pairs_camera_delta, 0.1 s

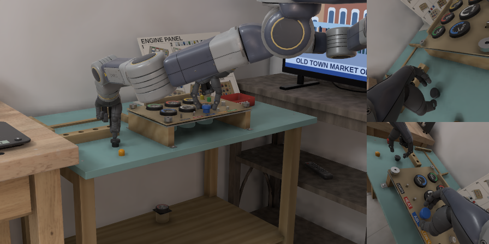R 75 -53 1649, -2 97 26, -92 -12 37, 35, tips 15 22 124, 24 72 125, 6 72 125, -10 41 58, -22 40 54. L -205 28 1545, -1 96 28, 12 28 -95, 42, tips 15 -18 124, 23 -75 125, 6 -75 125, -10 -40 66, -21 -40 59. Base. Camera 500, 1 -96 -27

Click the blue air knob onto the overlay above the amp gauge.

R: position x=+0 y=+0 z=+0 grip=+1 thumb thumb_x=+0 thumb_y=-1 thumb_z=+0 index index_x=+0 index_y=+0 index_z=+0 middle middle_x=+0 middle_y=+0 middle_z=+0 ring ring_x=+0 ring_y=+0 ring_z=+2 little little_x=+1 little_y=-1 little_z=+4 | L: grip=+1 thumb thumb_x=+0 thumb_y=+0 thumb_z=+0 index index_x=+0 index_y=+0 index_z=+0 middle middle_x=+0 middle_y=+0 middle_z=+0 little little_x=+0 little_y=+0 little_z=+0 | base forward=+0 left=+0 turn_left=+0.0
